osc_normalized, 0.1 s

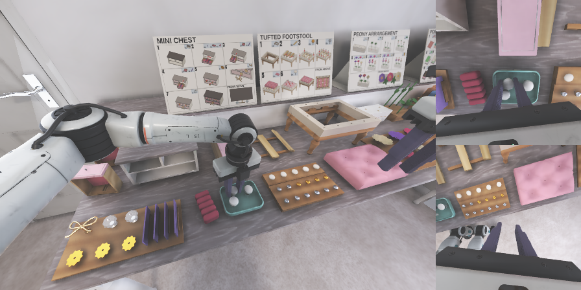R 386 -440 213, 1 0 -100, -15 -99 0, 38. L 423 -53 33, 0 0 -100, 40 -91 0, 30. Base. Head 0 42. Camera 154 0 490, 74 0 -67, 0 -100 0

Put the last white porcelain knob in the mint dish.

[0.000, 0.000, 0.000, 0.000, 0.000, 0.000, 0.40, -0.001, -0.001, -0.002, 0.000, 0.000, 0.000, 0.30, 0.000, 0.000, 0.000, 0.000, 0.000]
